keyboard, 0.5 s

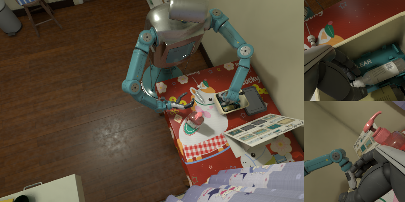R 291 1211 526, 71 -20 67, 68 -7 -73, 48, tips 15 15 125, 21 78 125, 4 79 126. L 590 1335 540, 38 88 -26, 42 -42 -80, 28, tips 15 -24 125, 21 -67 126, 4 -67 125. Base. Camera 2061, 3 93 38, 100 -3 0

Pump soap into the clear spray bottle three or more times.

R> d13 f3 i7 e18 j7 L> d1 r64 z4 thumb 0 -2 0
